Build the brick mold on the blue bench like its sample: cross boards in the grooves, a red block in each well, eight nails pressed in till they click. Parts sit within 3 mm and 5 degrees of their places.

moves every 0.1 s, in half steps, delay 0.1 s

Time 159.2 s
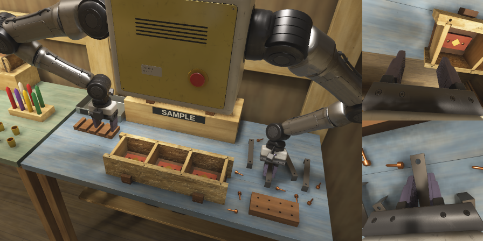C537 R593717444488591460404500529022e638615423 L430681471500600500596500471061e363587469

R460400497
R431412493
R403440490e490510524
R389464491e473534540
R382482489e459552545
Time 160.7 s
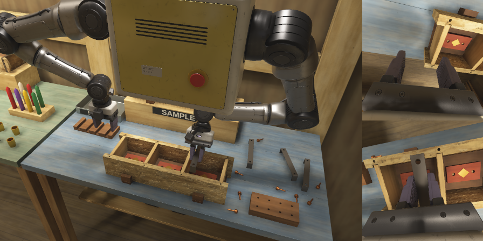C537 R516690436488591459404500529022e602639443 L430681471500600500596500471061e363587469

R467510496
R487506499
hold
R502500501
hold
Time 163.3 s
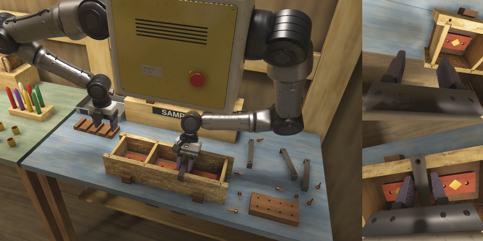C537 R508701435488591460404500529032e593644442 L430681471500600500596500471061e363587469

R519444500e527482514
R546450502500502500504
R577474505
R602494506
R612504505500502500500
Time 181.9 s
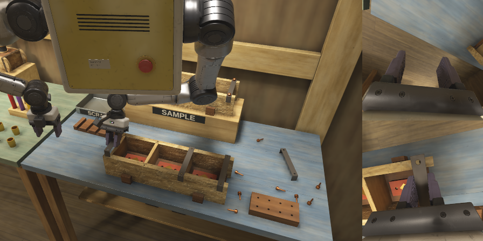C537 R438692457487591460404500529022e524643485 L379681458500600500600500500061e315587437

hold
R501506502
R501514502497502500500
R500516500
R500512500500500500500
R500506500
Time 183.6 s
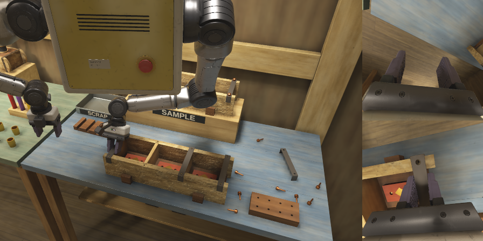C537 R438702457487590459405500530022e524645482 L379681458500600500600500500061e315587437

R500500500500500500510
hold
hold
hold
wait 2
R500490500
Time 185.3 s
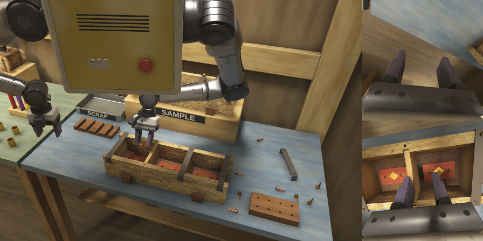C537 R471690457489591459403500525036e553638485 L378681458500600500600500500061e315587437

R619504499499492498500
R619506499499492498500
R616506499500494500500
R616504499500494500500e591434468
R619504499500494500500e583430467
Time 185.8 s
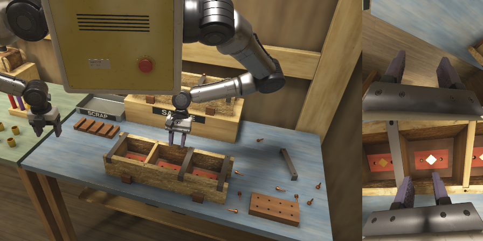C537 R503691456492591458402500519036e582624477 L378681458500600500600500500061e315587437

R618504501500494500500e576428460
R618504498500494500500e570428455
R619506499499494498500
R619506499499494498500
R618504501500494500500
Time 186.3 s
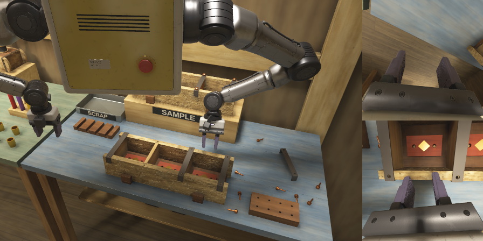C537 R536693456494590457401500513036e602604466 L379681458500600500600500500061e315587437

R618504501502494499500
R618504501502494499500
R619504499500494500500
R619504499500494500500
R618504501500492500500
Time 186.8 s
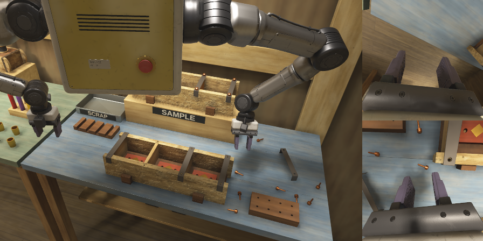C537 R568694456497590458400500508036e612588453 L379681458500600500600500500061e315587437

R616506499500492500500
R616506499500494500500
R619504499500494500500
R619504499502494499500
R612510500502494499500
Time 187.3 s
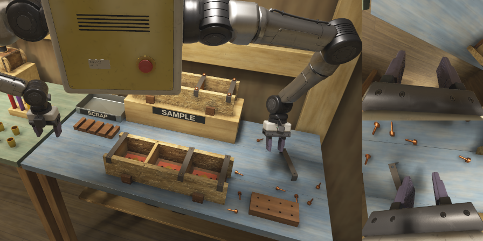C537 R600695456499591458400499502036e615579446 L379681458500600500600500500061e315587437

R601518499499494498500
R575534501500494500500e493526522
R540556500
R514562501
R502548499
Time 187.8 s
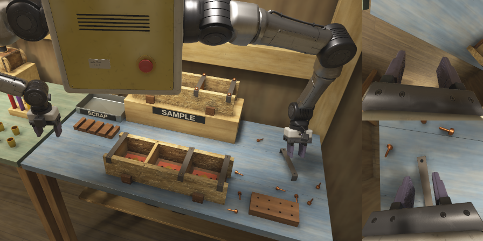C537 R620704456500591458400499498036e614583449 L379681458500600500600500500061e315587437

R500526500
R500510500
hold
hold
hold
R498512501
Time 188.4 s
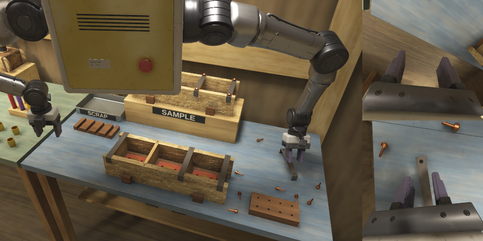C537 R620709456501591458400500498036e612590452 L379681458500600500600500500061e315587437

R498526501
R498540501
R500546500
R500538500
R500526500500500497464
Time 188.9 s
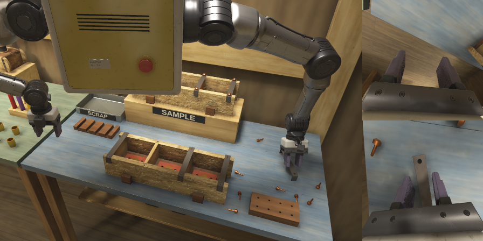C537 R620717456500591458400499498036e609597454 L379681458500600500600500500061e315587437

R502512499
R500504500500500500500
hold
hold
hold
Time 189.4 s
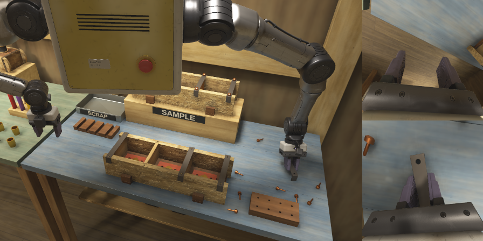C537 R620721456501591458400500498022e607601455 L379681458500600500600500500061e315587437

R500496500
R500482500
R500462500
R496430498
R486406499
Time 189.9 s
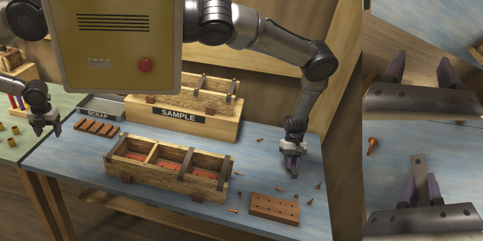C537 R620717456501591458400500498022e609597454 L378681458500600500600500500061e315587437

R463400498500502500500
R435412496498506501500
R407438494498506501500
R390462493500506500500
R380480494500508500500
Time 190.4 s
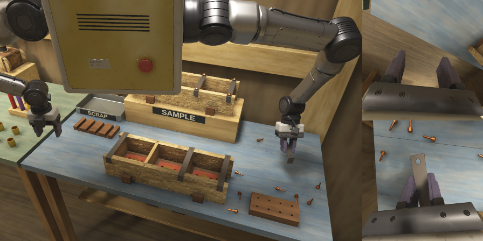C537 R607694455500591458400501500022e616577444 L379681458500600500600500500061e315587437

R380490491500508503500
R380494491500508503500e494522524
R381494492500508500500
R381492495500508500500
R382494489498508501500
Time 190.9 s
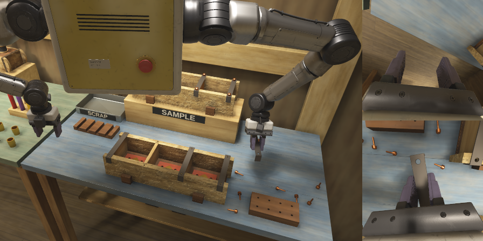C537 R575691453497591458400501507022e615581448 L379681458500600500600500500061e315587437

R382494489500508500500
R381494492500508500500
R380492494500508500500e466566549
R381492492500508500500e458568553
R383494494501508502500e450574549
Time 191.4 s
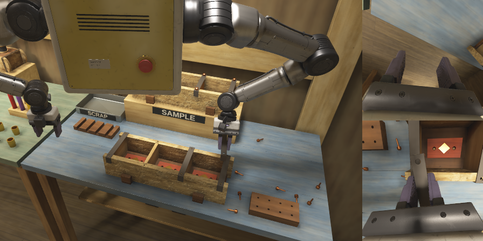C537 R542689450495591458401501514022e608596459 L379681458500600500600500500061e315587437

R381494492500508503500e442578546
R383494491498508501500
R383492491500508500500
R381492492500508500500
R381494492500508500500e407574536
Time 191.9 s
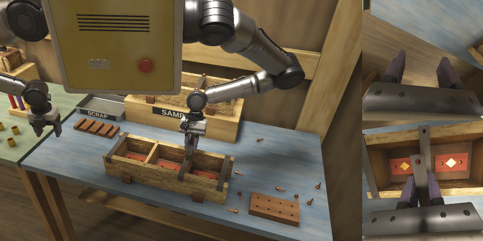C537 R510687448491591459402500522022e591618471 L379681458500600500600500500061e315587437

R381498492501506502500
R384502492501506502500
R400512492500506500500
R419522496500506500500
R452526497e452524503
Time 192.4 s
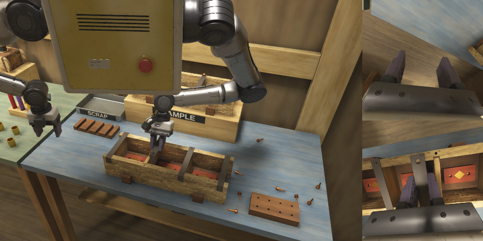C537 R479688446489591459404500528022e565636478 L378681458500600500600500500061e315587437

R479524500
R496514501
hold
hold
R501500502
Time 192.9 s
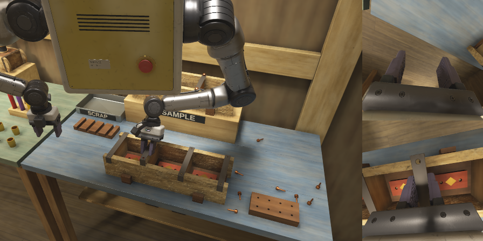C537 R473692446488591460404500529022e558640478 L379681458500600500600500500061e315587437

R501502502
R501506502
R500512500
R500516500
R500518500
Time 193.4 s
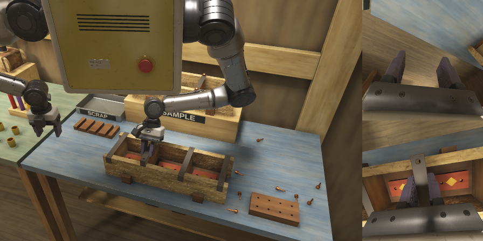C537 R473694446488591460404500529022e558640477 L379681458500600500600500500061e315587437

R500522500
R502526499
R502526499
R500522500
R500512500
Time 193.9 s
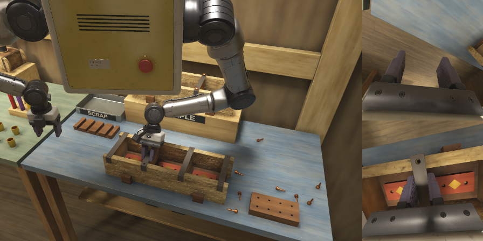C537 R473701446488591460404500529022e558641476 L379681458500600500600500500061e315587437

hold
hold
R500502500500502500510
hold
hold
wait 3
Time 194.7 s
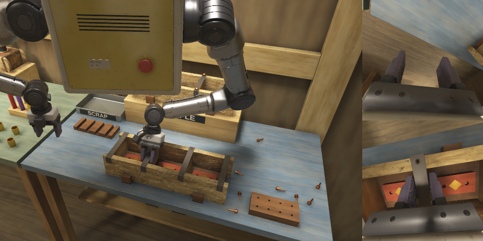C537 R473702446488591460405500530031e557641475 L379681458500600500600500500061e315587437

R500492500
R500474500
R507456496502496499500e508488515
R520444490504490499500e514484519
R545452479507476499489
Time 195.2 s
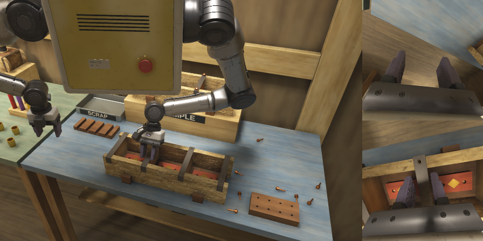C537 R473697446488591460404500529032e558640476 L378681458500600500600500500061e315587437

R579476463510460499500
R601498451513448499500
R607506449514444498500e550472493
R607508449516444500500e549472492
R607508449515444502500
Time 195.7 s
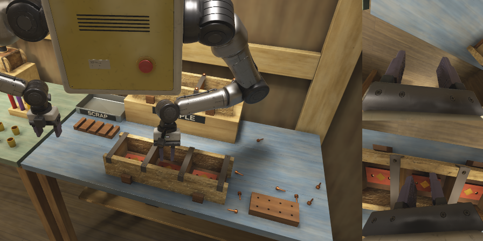C537 R494691436502595468400500492023e569634477 L379681458500600500600500500061e315587437

R605508447514444504500e571474448
R604508449512444505500e589466411
R605508447514446507500e598452393
R604508449512444508500e593436391
R602506450511444509500e584422402
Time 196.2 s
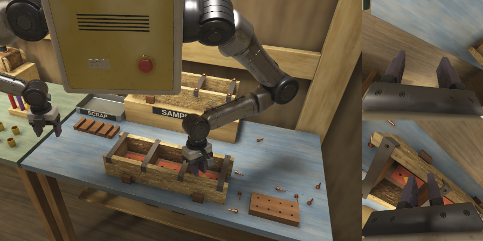C537 R523693422510598485418500443021e590624460 L378681458500600500600500500061e315587437

R604506449511444512500e573412417
R601508448511444512500e561412433
R600512450509446513500e544420448
R579528460505456512500
R551552474504470507500
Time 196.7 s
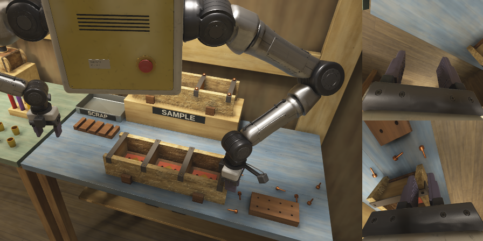C537 R551696408504600498458500409021e609602439 L379681458500600500600500500061e315587437

R523574487501486504500
R506582495
R501570502500500500500
R498548501
R500526500
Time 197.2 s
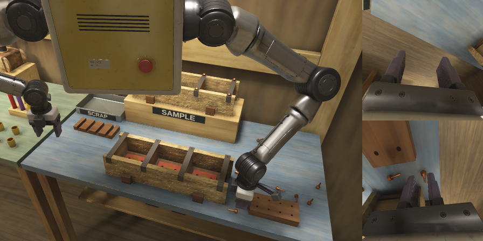C537 R558713404500600500471500404021e605609438 L378681458500600500600500500061e315587437

hold
hold
R498500501
hold
R498504501500498500500
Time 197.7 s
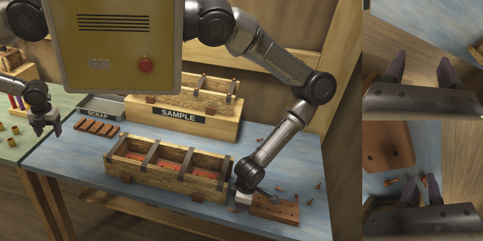C537 R558717404500600500471500404021e604612438 L379681458500600500600500500061e315587437

R501512502500496500500
R501526502500496500500e487520509
R501536502500496500500
R500534500
R502524499
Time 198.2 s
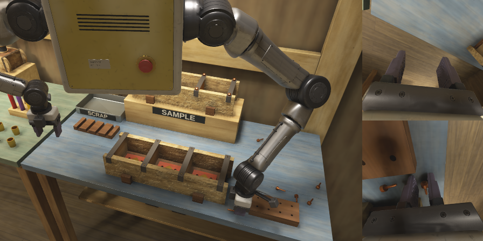C537 R558723404500600500474500403021e601616439 L378681458500600500600500500061e315587437

R500514500499500498479
hold
hold
R502500499
hold
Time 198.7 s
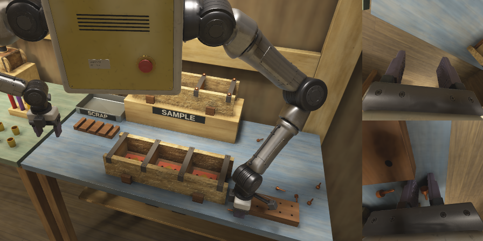C537 R558725404500600500474500403017e599618439 L379681458500600500600500500061e315587437

hold
hold
hold
R500492500
R500476500
R502458506500502500500
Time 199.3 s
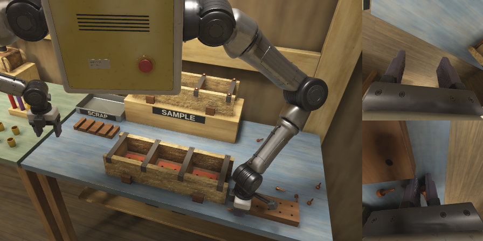C537 R558724404500600500474500403014e600618439 L378681458500600500600500500061e315587437

R505442517501506502500
R513446545501518502500
R522466577500530500500
R526484599500540500500e522452528
R528492608500544500500
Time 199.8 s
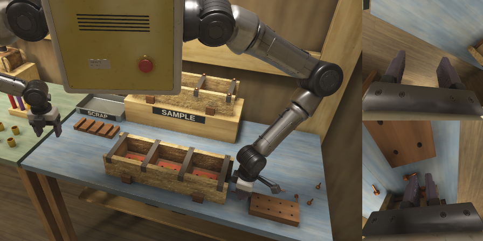C537 R562712416500600500458500409014e607605441 L379681458500600500600500500061e315587437

R528494608500544500500
R530494607500544500500
R530494610502544499500
R530496607502544499500
R525508592501538502500
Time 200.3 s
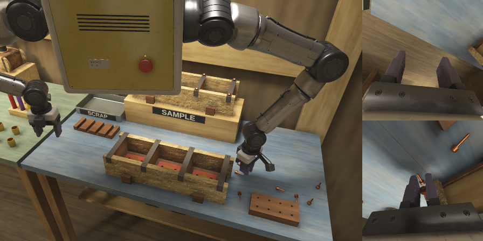C537 R570711446501600500425500434014e611595447 L379681458500600500600500500061e315587437

R518528569501528502500
R511546543500518500500e482532531
R505560517
R501556504
R499538496
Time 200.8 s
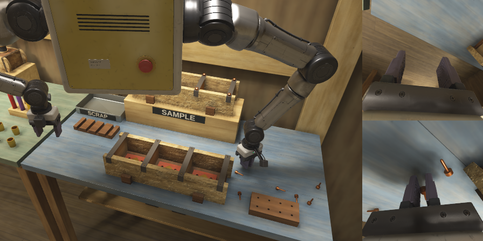C537 R573721459500600500414500449014e608600454 L379681458500600500600500500061e315587437

R500520497
hold
hold
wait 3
R501500502
hold
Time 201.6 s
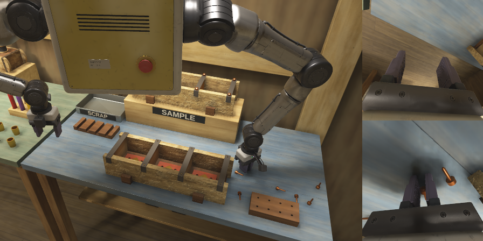C537 R573725459500600500414500449014e606604455 L379681458500600500600500500061e315587437

hold
hold
R500500500500502500510
hold
R500500500500500500500
hold
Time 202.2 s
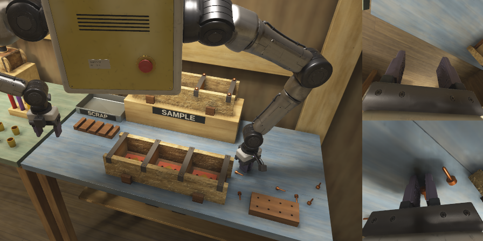C537 R573725459500600500413500450014e606604455 L379681458500600500600500500061e315587437

hold
hold
R500490500
R500474500500498500500
R502456499496484495500
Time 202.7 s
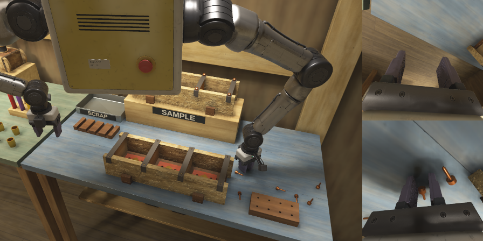C537 R573725459500600500414500450024e606604454 L378681458500600500600500500061e315587437

R503440497491464492500
R502442499485448489500
R504462499484438485500
R503480500487434482503
R503490500488432481500
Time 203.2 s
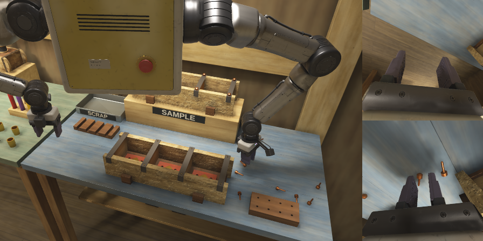C537 R574712459510599493437501422024e609595457 L379681458500600500600500500061e315587437

R503492500490432480500
R504490502493434480500e491518505
R505490503496434477500e493520495
R505492503499434477500e492520499
R501492507503434479500e493520492
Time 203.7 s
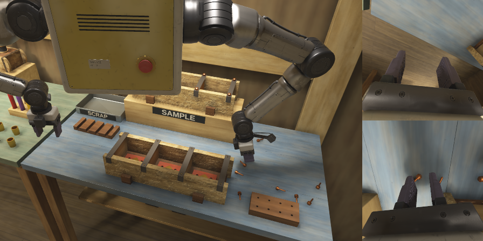C537 R575709459533594498496500400027e607598460 L379681458500600500600500500061e315587437

R501490507506434479500
R501490504508434479500e497516484
R499490508511434479500e498514480
R499490508513434481500e500510476
R498488510515434484500e504504475
